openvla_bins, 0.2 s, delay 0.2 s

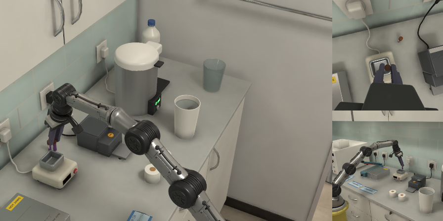R -374 98 1647, -30 60 74, 70 -39 60, 15. Camera 1222, 6 -81 -59

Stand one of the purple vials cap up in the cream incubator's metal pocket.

127 128 128 128 128 128 38
